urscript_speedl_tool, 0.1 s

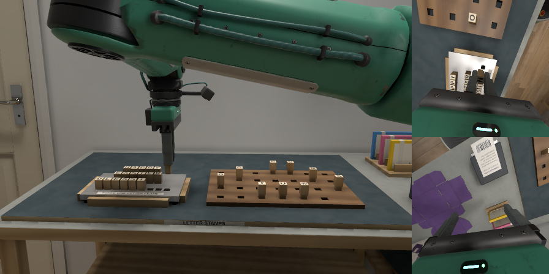R 620 74 780, 0 100 0, -95 0 30, 110. L -85 213 741, 1 100 1, -6 1 -100, 16. Base. Camera 320, 0 22 98, 100 1 0

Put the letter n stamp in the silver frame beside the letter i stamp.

speedl(in_tool([0.000, 0.000, 0.000, 0.00, 0.00, 0.00]), a=5) # right
rq_move(0) # right
speedl(in_tool([-0.112, 0.031, 0.070, 0.00, 0.00, 0.00]), a=5) # left
rq_move(255) # left
set_base([0.000, 0.000, 0.00])
